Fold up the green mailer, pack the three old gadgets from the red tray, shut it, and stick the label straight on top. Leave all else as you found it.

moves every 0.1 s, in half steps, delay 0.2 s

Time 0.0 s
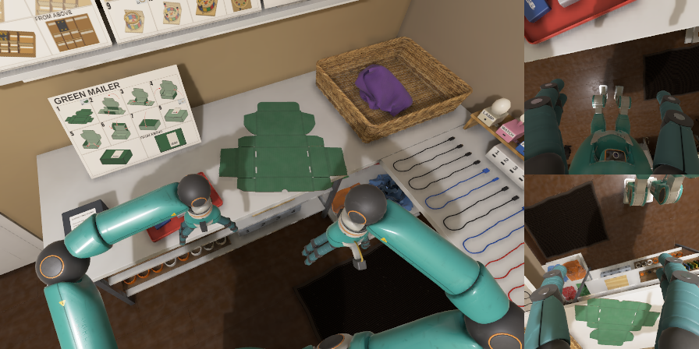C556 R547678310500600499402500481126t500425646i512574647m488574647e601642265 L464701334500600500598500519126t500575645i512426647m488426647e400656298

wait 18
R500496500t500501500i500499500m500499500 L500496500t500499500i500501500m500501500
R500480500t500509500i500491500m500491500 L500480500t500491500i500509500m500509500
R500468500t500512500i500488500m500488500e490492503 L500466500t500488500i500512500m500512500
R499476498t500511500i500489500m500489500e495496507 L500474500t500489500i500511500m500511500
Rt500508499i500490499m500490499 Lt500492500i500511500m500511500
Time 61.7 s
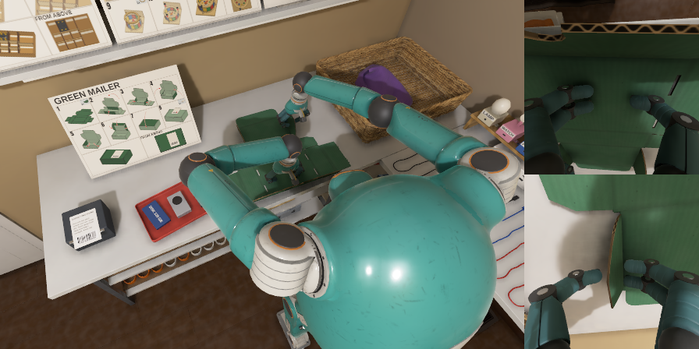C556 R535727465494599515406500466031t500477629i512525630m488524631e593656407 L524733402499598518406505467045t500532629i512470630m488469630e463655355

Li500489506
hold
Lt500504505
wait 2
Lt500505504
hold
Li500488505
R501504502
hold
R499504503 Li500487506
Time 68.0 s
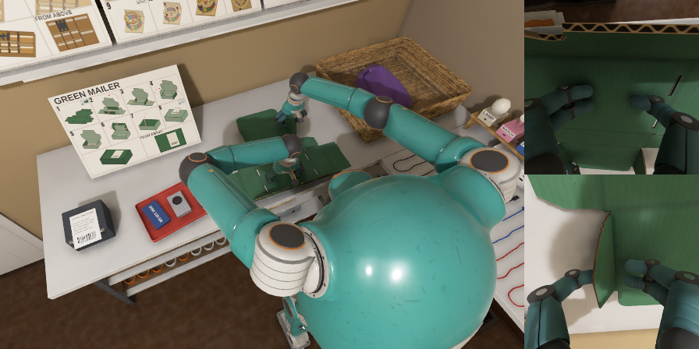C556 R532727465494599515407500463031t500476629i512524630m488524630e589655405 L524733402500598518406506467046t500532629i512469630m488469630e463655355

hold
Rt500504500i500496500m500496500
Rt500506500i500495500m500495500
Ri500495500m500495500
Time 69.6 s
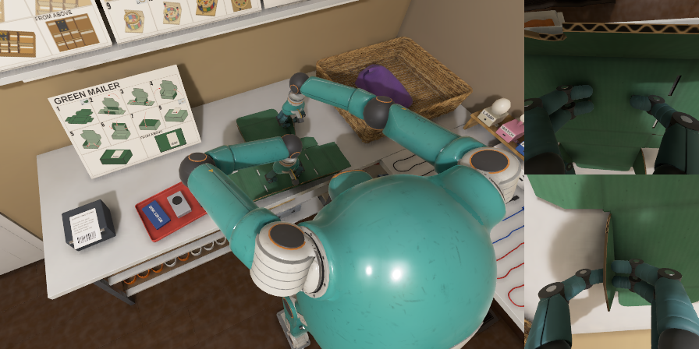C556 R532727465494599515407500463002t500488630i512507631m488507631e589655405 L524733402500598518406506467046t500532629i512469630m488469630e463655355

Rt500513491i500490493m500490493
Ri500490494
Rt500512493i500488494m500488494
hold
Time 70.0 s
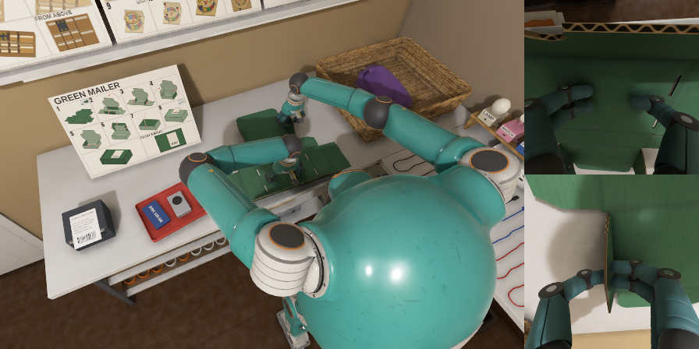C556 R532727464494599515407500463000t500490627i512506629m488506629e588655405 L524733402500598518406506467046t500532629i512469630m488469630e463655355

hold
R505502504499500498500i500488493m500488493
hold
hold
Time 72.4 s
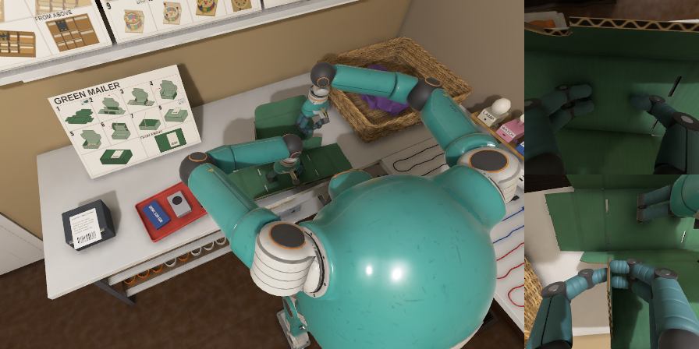C556 R547699427501600499407500463000t500490631i512504631m488504631e620647414 L524733402500598518406506467048t500533630i512467631m488469630e463655355

R515512454469500487500e489514497 Lt500508505
R512518462471498488500e489518497 Li500491505
R509522470477498490500t500515488i500487490m500489495e489518497
R506524477482500491500e492520497 Li500492505
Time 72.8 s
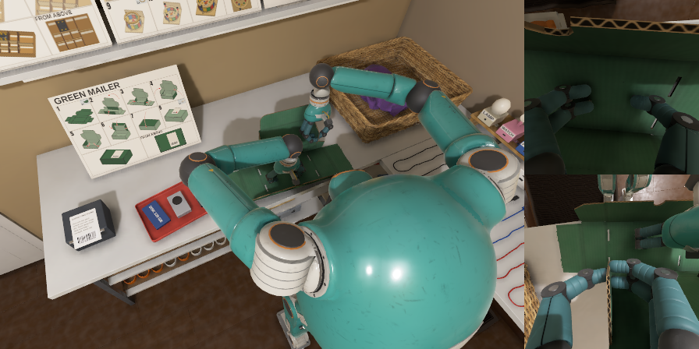C556 R551700417508598480407500464000t500490631i512504631m488504630e620649414 L525733402500598518406506467048t500533630i512466631m488469630e463655355

R505524484e494516497
R502520495494498497500e496512497 Li500493505
R494502519504498500500e494494501
R484484540514500502500e491482505 Lt500507505i500494505
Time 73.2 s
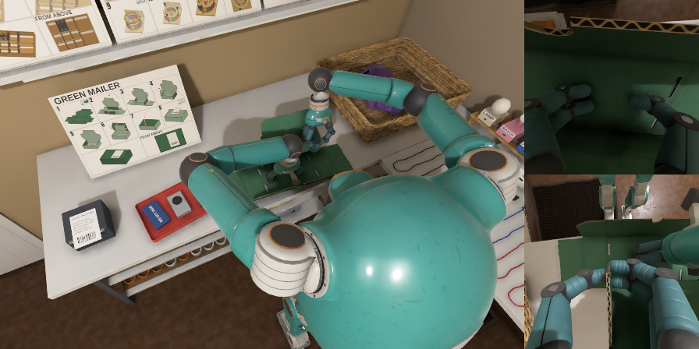C556 R553702412511595471407499463000t500490630i512504631m488504630e619651413 L525733402500598518406506467048t500533630i512466631m488469630e463655355

R480482553518500504500e487478505
R478488554516500505500e486482503 Li500495505
R477488555516500505500e483482502 Li500495504
R477492555516500505500e483486502 Li500496504
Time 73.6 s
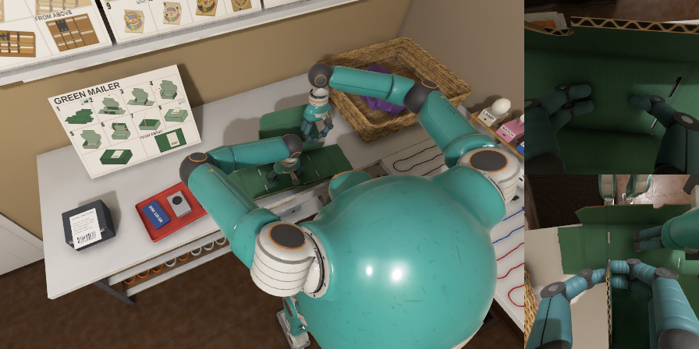C556 R550699421507598482407500463000t500490630i512504630m488504631e618647414 L525733402500598518406506467048t500533630i512466631m488469630e463655355

R472500564517500507500e479490499
R470510572519498506500t500516487i500488493m500490492e474494498 Li500497504
R469518575519498506500e470496498 Lt500506504
R472520571519500506500e470500498
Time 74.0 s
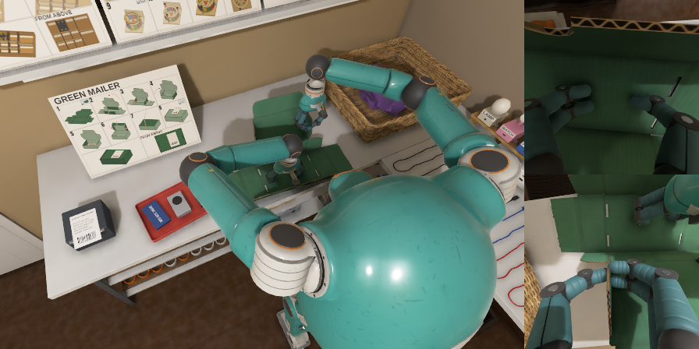C556 R545697432503600491407499464000t500489630i512504629m488503632e615645414 L524733402500598518406506467048t500533630i512467631m488469630e463656355

R481514546e481502498 Li500498503
R490506519507498501500e493500499
hold
Lt500505505i500499504
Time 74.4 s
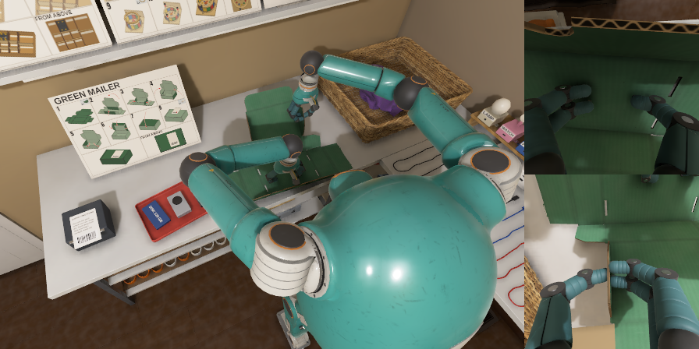C556 R540700445499600501407500464000t500489630i512504629m488503632e609645414 L524733402500598518406506466048t500533630i512467631m488469630e463656355

Ri500489494
R497508504t500513491i500491496m500492494 Lt500504505
Rt500505497i500497499m500497498 Li500500503
Rt500499500i500501500m500501500
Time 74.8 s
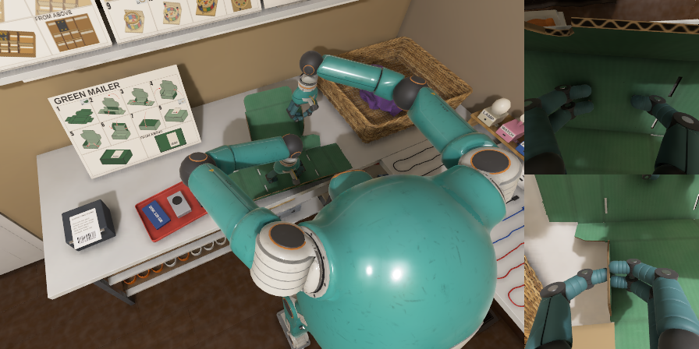C556 R540700445499600503407500463000t500489630i512504629m488503632e609645414 L524733402500598518406506466048t500533630i512467631m488469630e463656355

Rt500498500i500502500m500502500 Li500501503
R499506503t500497500i500503500m500503500 Lt500504504
Rt500496500i500504500m500504500 Li500502503
Rt500488499i500513501m500515499
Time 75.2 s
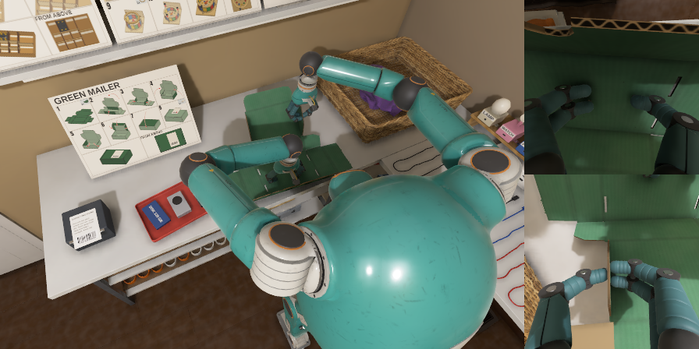C556 R540701445499600503407500463001t500487630i512506629m488505632e609645414 L524733402500598518406506466048t500533630i512467631m488469630e463656355

Rt500487500i500515501m500516499 Lt500503505
Rt500491500 Lt500503504i500503502
Rt500498500
Lt500502504
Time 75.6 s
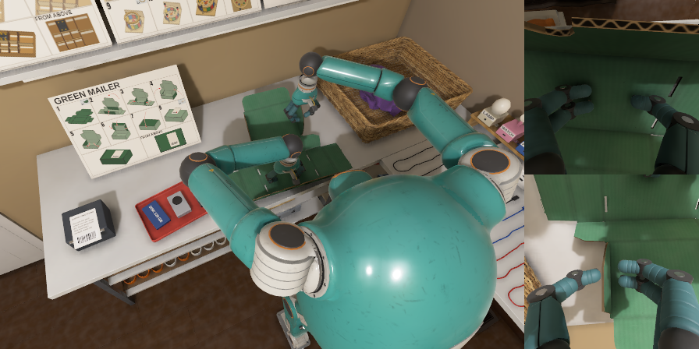C556 R540701445499600504407500463026t500476630i512518630m488519631e609645414 L524733402500598518406506466048t500533630i512467631m488469630e463656355

Rt500502499i500502500
Li500504502
hold
Li500505502
Lt500501504
hold
hold
Li500506501
Lt500500504
R496502502 Li500507501
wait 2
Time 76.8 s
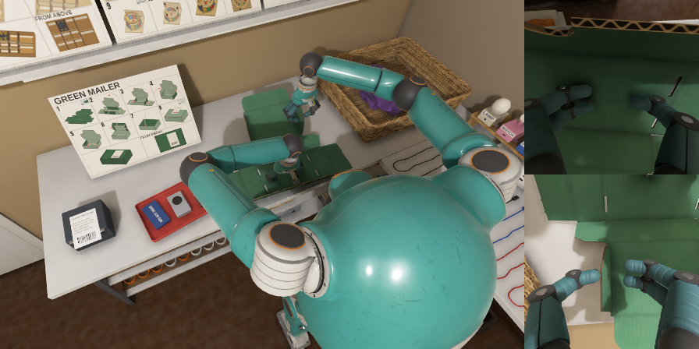C556 R540701445499600504407500463030t500476629i512523630m488523631e609645414 L524733402499598518406506466047t500533630i512467631m488469630e463656355

hold
R511470478496500500500t500492500i500508500m500509499
R528444458492500497500t500487506i500516511m500517510
R554452470492500497500t500482514i500517515m500517514
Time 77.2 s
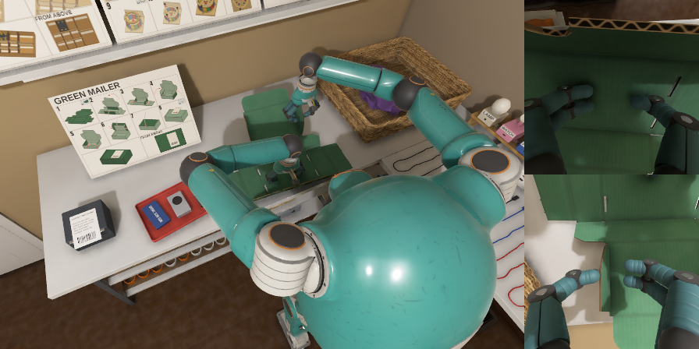C556 R539701445499600504407500463030t500476629i512523630m488523631e609645414 L524733402499598518406505466046t500532630i512469630m488469630e463656355

R580478490489500497500t500484515
R595494505489500497500i500506506m500505506e579492500
R595504514489500497500i500504503m500505503e574492495
R588518526491500496500 Li500504502
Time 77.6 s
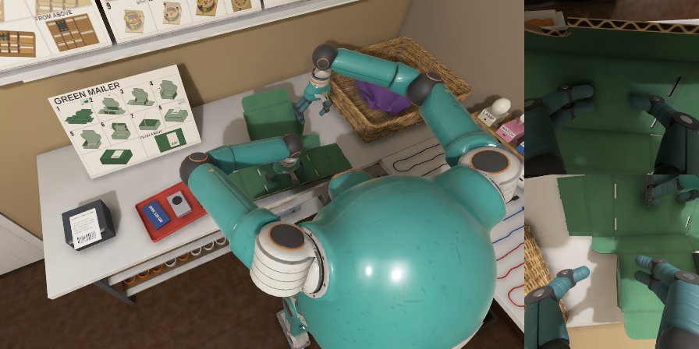C556 R551692439501600498407500463066t500458642i512541644m488541643e621642415 L524733402499598518406505466045t500532629i512469630m488469630e463656355

R576532537491500496500
R549552551489500497500
R526570563491500496500 Li500503502
R510580562491500496500
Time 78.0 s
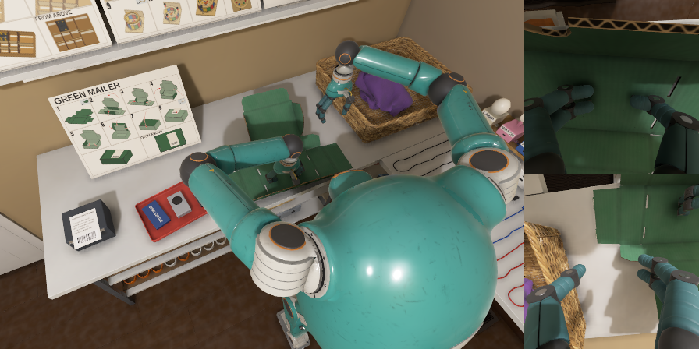C556 R570695444503600491407500463075t500454646i512545647m488546646e634642414 L524733402499598518406505466045t500532630i512470630m488469630e463655355

R503582557493500495500
R492588538
R485588519
R488558508 Li500502502
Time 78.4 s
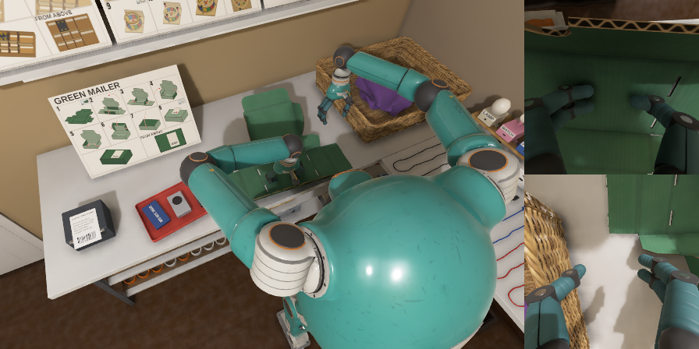C556 R574711457506598484407500463075t500454646i512545647m488546646e624649414 L524733402499598518406505466045t500532630i512470630m488469630e463655355

R493520504 Lt500500504
hold
hold
R484522490498502501500 Li500502502
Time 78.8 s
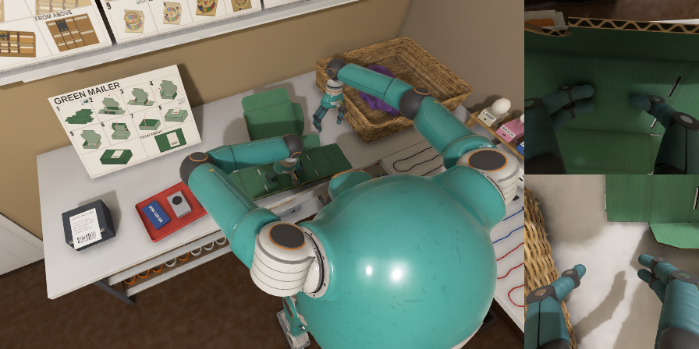C556 R572722459506599484407500463075t500454646i512545647m488546646e617654412 L524733402499598518406505466045t500532630i512469630m488469630e463655355

R473538478498506501500
R482528460
R498508449e555506501 Li500502502
R509500444 Lt500501503i500502502
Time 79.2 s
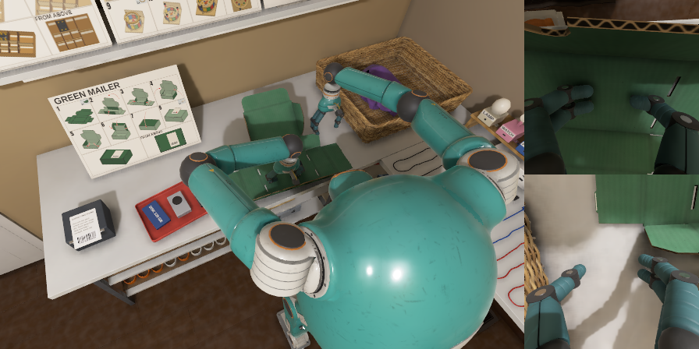C556 R569726456506598483406500465075t500454646i512545647m488546646e615656412 L524733402499598518406505466045t500532630i512469630m488469630e463655355

R509502444
R505502453i500501500
R501502463 Li500501502
R501500468
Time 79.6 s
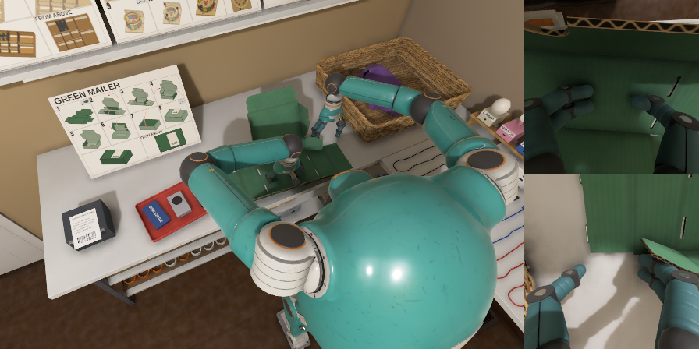C556 R570727444506599484406500466074t500454646i512545647m488546646e627658411 L524733402499598518406505466045t500532629i512469630m488469630e463655355

R500500466
R490502455 Lt500501504i500501503
R477502447
R462502452i500501499
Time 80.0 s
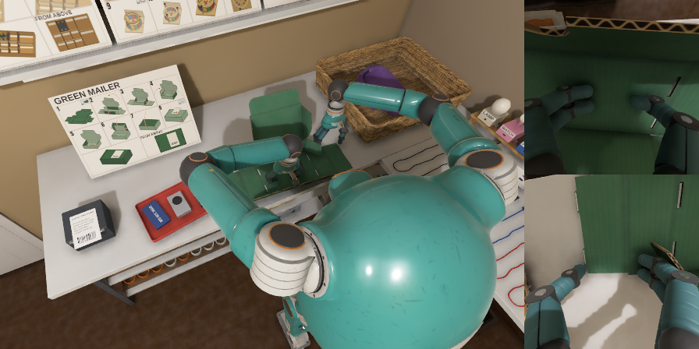C556 R571727436506598483406500466074t500454646i512545647m488546646e633659410 L524733402499598518406505466045t500532629i512469630m488469630e463656355

R450502460
R450500474
R460500487
R463502499i500500501
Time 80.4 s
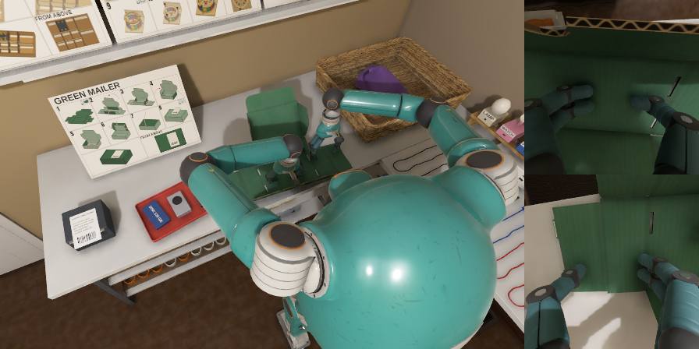C556 R564727425506598483406500465075t500454646i512546646m488545646e631661410 L524733402499598518406505466045t500532629i512469630m488469630e463656355

R463502508
R467502519 Li500500504
R477498521i500499500
R504472498505500502500
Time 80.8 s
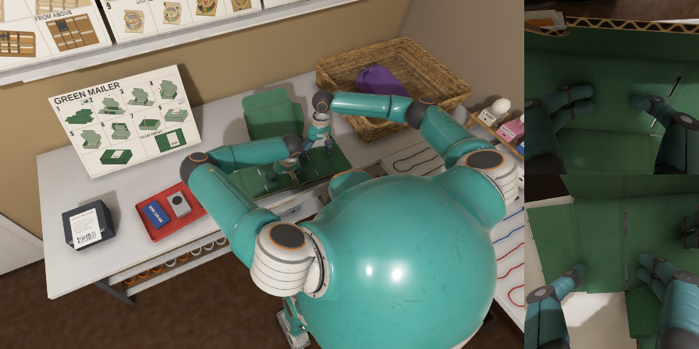C556 R555727423506598483406500465075t500454646i512546647m488545646e623662410 L524733402499598518406505466045t500532629i512469630m488469630e463656355

R530442471508500503500m500500501e558470508
R545426465511500503500e573460507
R548424471509500504500
R555434467508500503500
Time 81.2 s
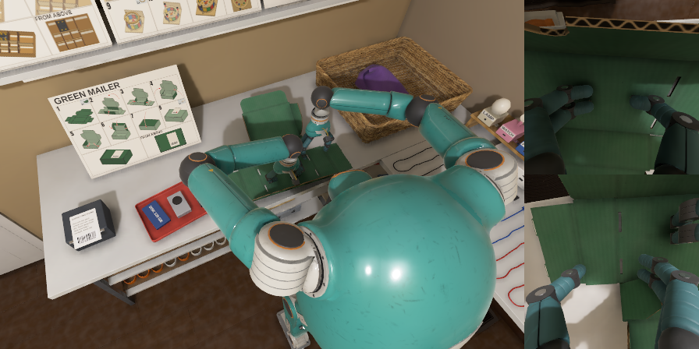C556 R556721422505599487406500465074t500454646i512545647m488545647e626658411 L524733402499598518406505466045t500532629i512469630m488469630e463656355

R561450462507500501500m500500499
R571476454507500501500
R574496448505500502500
R575510445505500502500
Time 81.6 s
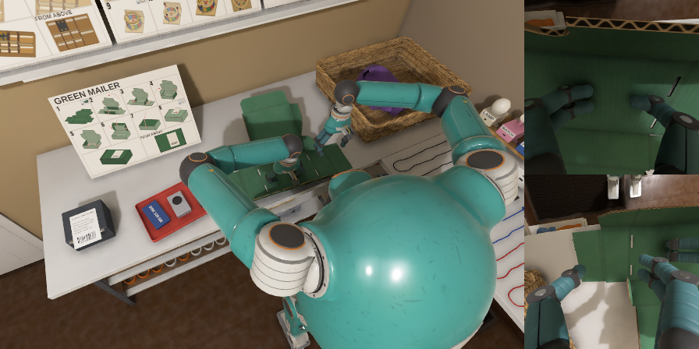C556 R568706414502600495406500465074t500454646i512545647m488545647e642651411 L524733402499598518406505466045t500532629i512469630m488469630e463656355

R573516444505500502500 Li500499504
R565530444
R555538445
R532528466
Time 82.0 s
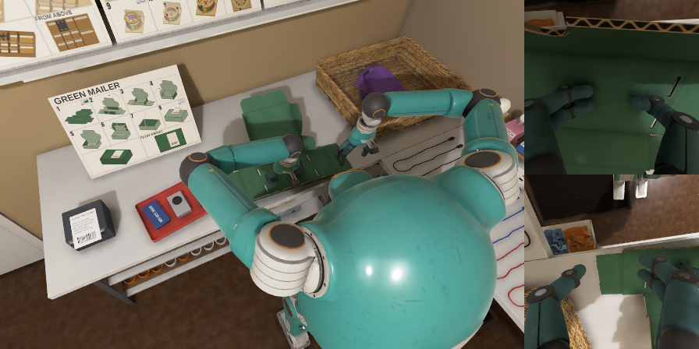C556 R585707402500600500406500465074t500454646i512545647m488545646e660648404 L524733402499598518406505466045t500532629i512469630m488469630e463656355

R511510490
hold
hold
hold
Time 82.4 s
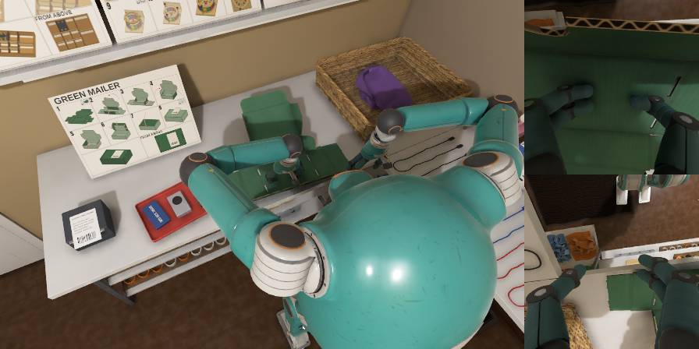C556 R593712394500600500406500465074t500454646i512545647m488545646e667649399 L524733402499598518406505466045t500532629i512469630m488469630e463656355

hold
hold
R500500504
Li500498504
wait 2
R496524502
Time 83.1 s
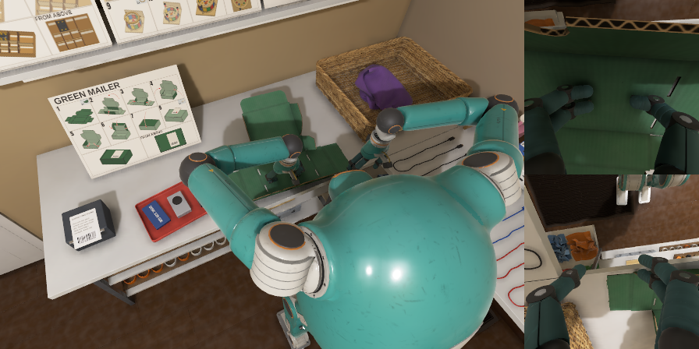C556 R593712394500600499406500465074t500454646i512545647m488545646e667649399 L524733402499598518406505466045t500532629i512469630m488469630e463656355

R496546500
R496554500
R494552501
R486544507504500500500 Lt500502503
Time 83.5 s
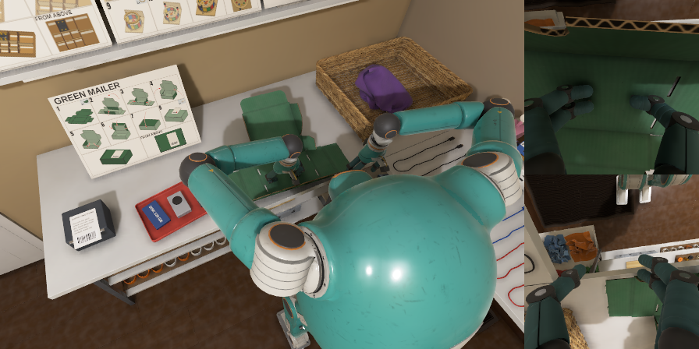C556 R592718394500600499406500465074t500454646i512545647m488545646e667652399 L524733402499598518406505466045t500532629i512469630m488469630e463656355

R479534516508500503500
R478520527509500504500
R481508532508500503500
R483500536508500503500
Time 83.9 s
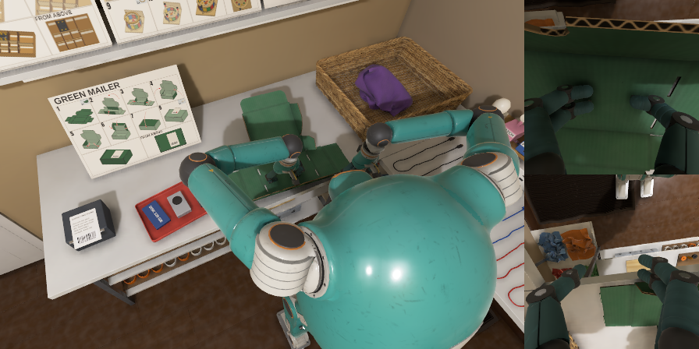C556 R589727396499600503406500465074t500454646i512545647m488545646e664658399 L524733402500598518406506466045t500532629i512469630m488469630e463656355

R481500537511500503500 Li500497504
R474502541513500504500
R464502543513500504500
R454502542m500501501
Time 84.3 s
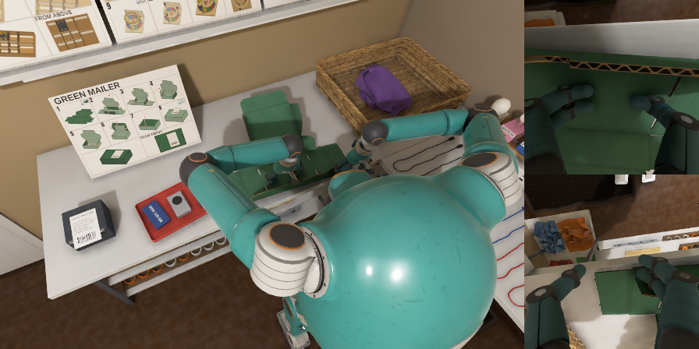C556 R585727404496599511406500465074t500454646i512545647m488545646e662659400 L524733402500598518406506466045t500532629i512469630m488469630e463656355

R446502535503502501500 Lt500501503
R438502519e442510523
R437502504
R445500495
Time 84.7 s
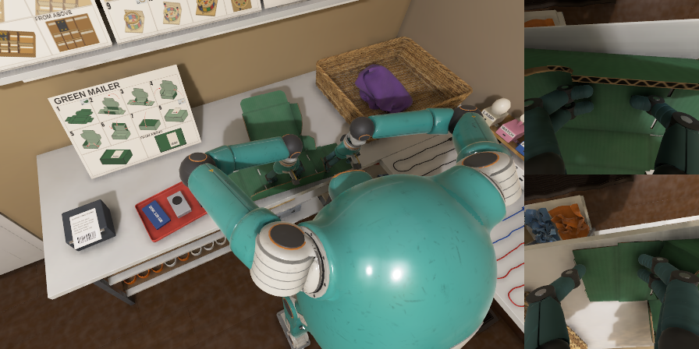C556 R574727412494599516406500466074t500454646i512545647m488545647e653662403 L524733402500598518406506466045t500532629i512469630m488469630e463656355

R458502488i500501500 Li500496504
R469502480m500500499
R475502474i500502500
R484500470
